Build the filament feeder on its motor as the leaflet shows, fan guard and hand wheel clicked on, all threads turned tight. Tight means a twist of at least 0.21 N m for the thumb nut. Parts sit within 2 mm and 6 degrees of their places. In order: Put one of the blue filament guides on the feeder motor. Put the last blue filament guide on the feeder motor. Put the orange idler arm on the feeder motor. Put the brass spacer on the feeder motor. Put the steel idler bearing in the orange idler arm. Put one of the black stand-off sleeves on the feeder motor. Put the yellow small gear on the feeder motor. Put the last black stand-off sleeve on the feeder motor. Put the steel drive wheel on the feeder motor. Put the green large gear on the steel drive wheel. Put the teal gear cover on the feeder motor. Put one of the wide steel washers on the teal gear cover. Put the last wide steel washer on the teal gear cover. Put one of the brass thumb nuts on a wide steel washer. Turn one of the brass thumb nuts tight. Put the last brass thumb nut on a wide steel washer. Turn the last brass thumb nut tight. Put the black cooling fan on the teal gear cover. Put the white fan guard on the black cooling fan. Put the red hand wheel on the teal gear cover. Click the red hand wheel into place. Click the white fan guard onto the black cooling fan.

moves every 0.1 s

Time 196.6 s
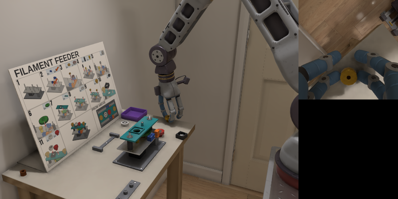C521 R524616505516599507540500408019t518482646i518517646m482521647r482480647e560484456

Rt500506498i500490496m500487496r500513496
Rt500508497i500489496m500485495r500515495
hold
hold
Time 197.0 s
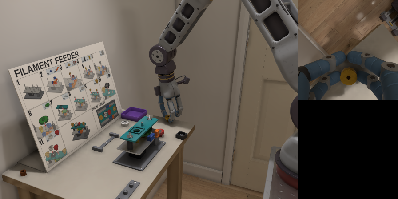C521 R524616505516599507540500408000t518490643i518506642m482520647r482481647e560484456

Rr500514495
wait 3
R498491496500499500500
R495482491500498500500
R490474479500495500500
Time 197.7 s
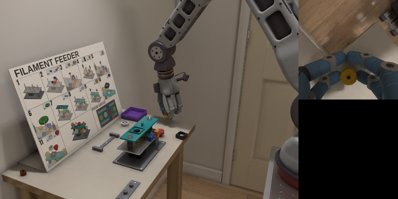C521 R523612503516599507541500409000t518490643i518505642m482520647r482481647e561482454

R485473469500492500500
R481471460500490500500
R479471458500489500500
R478470457500489500500
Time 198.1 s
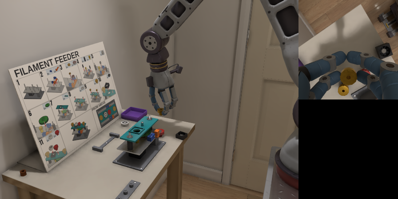C521 R516601488515598510553501415000t518490643i518505642m482520647r482481647e564476442

R479471457499489500500
R479473458499489500500
R481476462499490500500
R485486470500492500500
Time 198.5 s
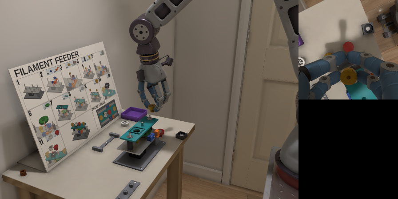C521 R507589472513598512565500424000t518490643i518505642m482520647r482481647e567472431

R490495479500494500500
R494501489
hold
hold
hold
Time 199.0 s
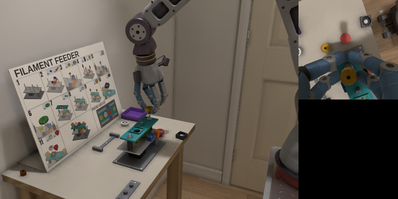C521 R504588466513598512569500428000t518490643i518505642m482520647r482481647e567472428

R501501501
R502503500
R501505500
R500506500
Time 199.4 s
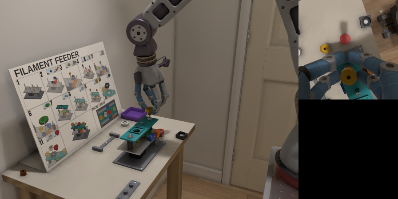C521 R505589466512598512569500428000t518490643i518505642m482520647r482481647e567472429

R500507500
R501506500
R500504500
R500501500
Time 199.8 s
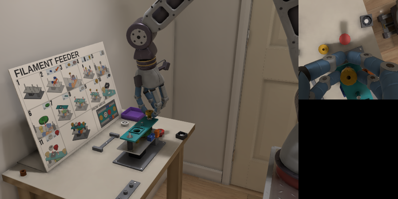C521 R505592466513598512569500428000t518490643i518505642m482520647r482481647e565472429

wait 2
Rt500499501i500502501m500488496r500512496
Rt500493502i500509503m500495498r500505498
Rt500487503i500517504m500503500r500496500
Rt500487503i500518504m500506500r500494500
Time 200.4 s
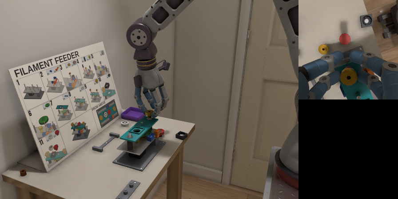C521 R505592466513598512569500428013t518483645i518513645m482521647r482480647e566472429

Ri500513502r500493500
Rm500504500r500496500
Rm500501500
hold
hold
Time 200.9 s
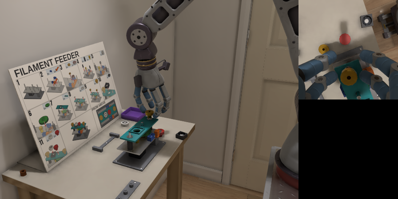C521 R505592466512598512569500428034t518475647i518525647m482526647r482474647e566472429

hold
R497501498496495503500t500505500i500496500m500497500r500504500
R495502495492490507500t500506500i500495500m500495500r500505500
R494502494490489508500t500506500i500495500m500495500r500505500
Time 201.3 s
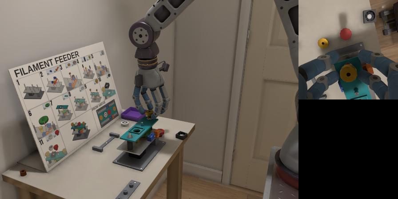C521 R503592465506600506575500434026t518480647i518522647m482523647r482478647e567472430

R494501494491490508500i500495500m500495500r500505500
R496501497495493505500t500504499i500496499m500496499r500504499
R499500499498497502500t500507497i500491497m500491497r500509497
Rt500499500i500499500m500499500r500501500
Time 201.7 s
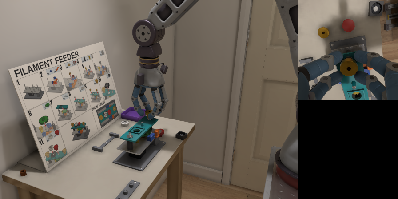C521 R502593463500600500580500440017t518485646i518517646m482517646r482483646e568472431

Rt500497501
Rt500499502i500502502m500502502r500498502
R500500500500501500500t500504501i500497501m500497501r500503501
R500501499500502500500t500506500i500495500r500505500
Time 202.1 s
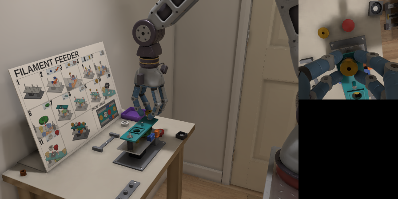C521 R502593463500600500580500439014t518485647i518516647m482516647r482484647e568472431

R501501499500503500500t500506500i500494500m500495500r500506500
R501501500500503500500t500506500i500494500m500494500r500506500
R500500500500503500500t500506500i500495500m500494500r500505500
R499500500500504500500t500506500i500494500m500494500r500506500
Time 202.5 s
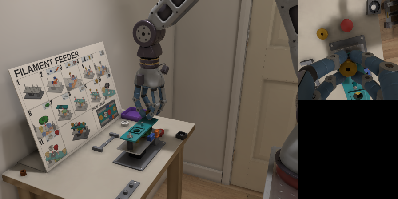C521 R502593463500600500577500436001t518493647i518509647m482511647r482490647e568472431

R500500500500507500500t500504499i500494499m500499499r500501499
R500500500500514500500t500505497i500494497m500493497r500506497
R500500500500533500500t500510494i500486492m500484492r500515492
R500500500500551500500t500513493i500483491m500481491r500518491
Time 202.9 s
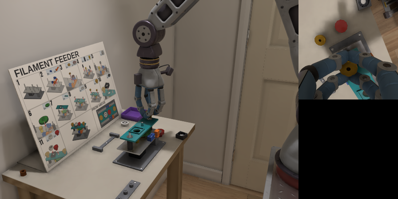C521 R502593463500600500560500420000t519496646i518505646m482507646r482494645e568472431

R500499500500560499500t500512494i500484492m500483492r500517492
R500499500500562499500t499511494i500485492m500484491r500515492
R500499500500562500500t499513494i500483491m500482491r500517491
R501499500500563500500t499514493i500481489m500480489r500518490
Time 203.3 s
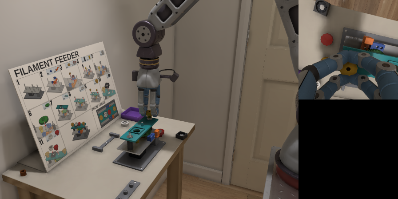C521 R502593463500600500479500402000t519497645i518503644m482504644r482498644e568472431

R501499500500563500500t499514492
R500499500500563500500t499515492i500480489
R500499500500562500500
R500499500500562500500
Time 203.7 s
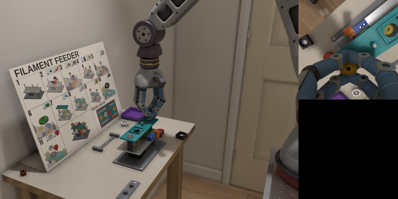C521 R502593463500600500407500464000t519497646i518503645m482504645r482498644e568472431

R500499500500563500500
R500499500500563500500
R500499500500563500500r500518489
R500499501500563500500
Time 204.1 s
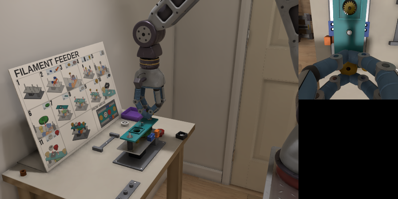C521 R502593463500600500408500540000t520497646i518503645m482504645r482498644e568472430

R500499501500563500500
R500499500500562500500
R500499500500562500500
R500499500500563499500
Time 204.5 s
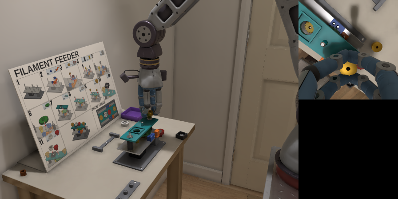C521 R502593463500600500473500596000t520497646i518503645m482504645r482498644e568472431

R500499501500563499500
R500499501500563500500m500480488
R500499500500563500500t499516491
R500499500500562500500
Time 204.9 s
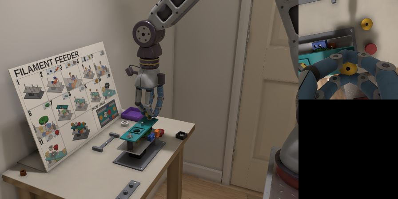C521 R502593463500600500566500575000t520497646i518503645m482504645r482498644e568472431

R500499501500562499500
R500499501500563499500
R500499501500563499500
R500499501501559500500
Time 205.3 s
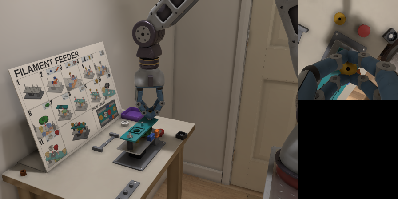C521 R502593463500600500600500508000t520497646i518503645m482504645r482498644e568472431

R500499501500538500500
R500499501500515500500
hold
hold
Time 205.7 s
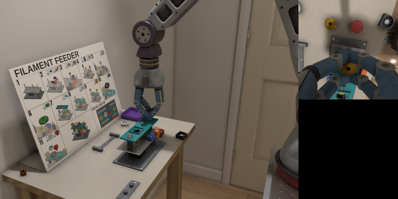C521 R502593463500600500597500474000t520497646i518503645m482504645r482498644e568472431

R500499501500498500500m500480489r500518490
R500499501500495500500t499509495i500488493m500487493r500511494
R501499501500489500500t499496499i500502499m500502499r500497500
R501499501500480500500t499487501i500512502m500512502r500486503
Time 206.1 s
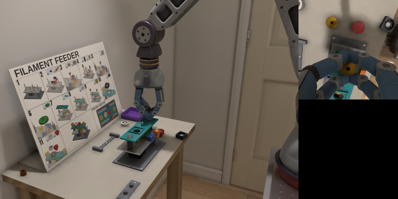C521 R502593463500600500599500484000t519496645i518504644m482504644r482496644e568472431

R500498501500463500500t499484501i500515502m500515502r500485502
R500499501500447500500t499486501i500515502m500515502r500485502
R500500500500439500500t499495500i500507501m500511501r500492501
R501501499500437500500t500500501i500501500m500502500r500498500
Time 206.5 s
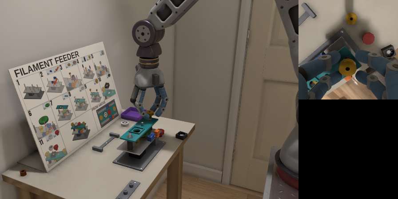C521 R502593463501600500584499554022t518481646i518519647m482520647r482481647e568472431

R500500499500437501500t500502500m500498500r500501500
R500500500500438501500r500502500
R500500500500438500500i500499500
R500500500500438500500
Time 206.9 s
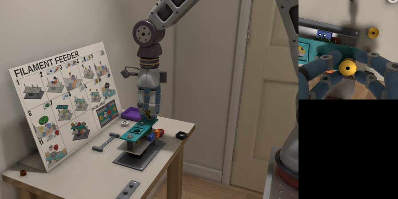C521 R502593463500600501512499599019t518483646i518517646m482517646r482483647e568472430

R500500500500438500500
R500500500500438500500
R500500500500437500500
R500500500500437500500
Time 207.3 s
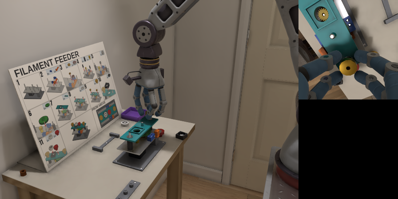C521 R502593463500600501431499572018t518483646i518517646m482517646r482483647e568471430

R500500500500438500500
R500500500500438500500
R500500500499438500500
R500500500499438500500
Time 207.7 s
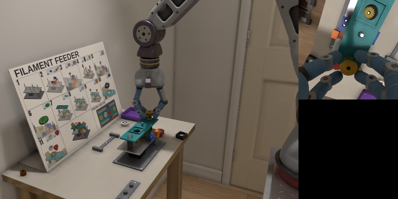C521 R502593463500600500400500493018t518483646i518517646m482517646r482483647e568471430

R500500501500438500500
R500500501500437501500
R500500500500437500500
R500500500500438500500
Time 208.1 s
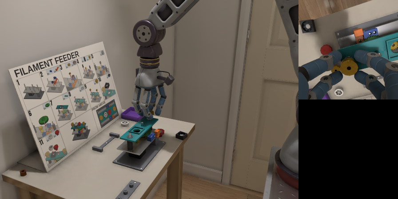C521 R502593463500600500442500419018t518483646i518517646m482517646r482483647e568472431

R500500500500438500500
R500500500500438501500
R500500500500438501500
R500500500500438500500
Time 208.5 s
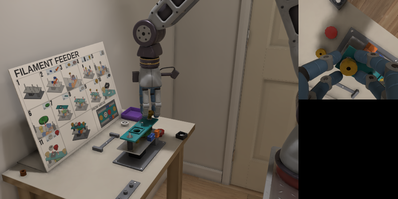C521 R502593463500600499525500403018t518483646i518517646m482517646r482483647e568472431

R500500500500437500500
R500500500500441500500
R500500500500462500500
R500500500500485500500
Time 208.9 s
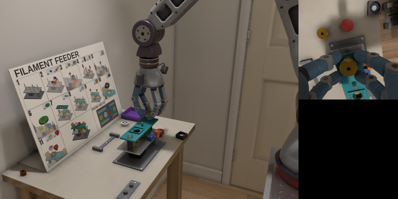C521 R502593463501600500580499440018t518483646i518517646m482517646r482483647e568472431

hold
hold
R500500500500501500500t500501500i500499500m500499500r500502500
R500501500501502501500t500504500i500495500m500495500r500505500
R500501500501503501500r500505500
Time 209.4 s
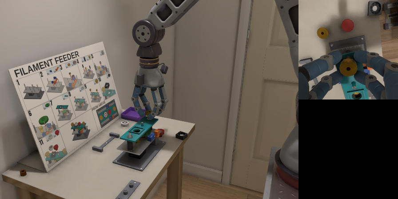C521 R502593463500600500579500439016t518484646i518516646m482516646r482484647e568472431

R500501500500503500500t500504500i500495500m500495500r500505500
R500500500500503500500t500504500i500495500m500495500r500505500
R500500500500504500500t500504500i500495500m500495500r500505500
R500500500500507500500t500504500i500495500m500500499r500506500
